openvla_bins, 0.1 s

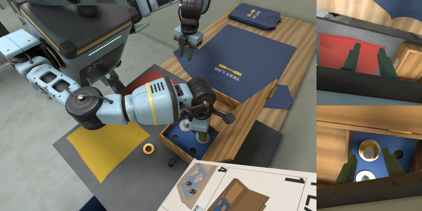R 172 96 597, 27 63 73, -34 77 -53, 52. L 124 -226 733, 2 58 82, 77 51 -38, 36. Base. Camera 1464, -2 -58 -81

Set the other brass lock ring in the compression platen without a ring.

114 126 121 130 128 135 119 128 128 128 128 128 128 83 128 128 128
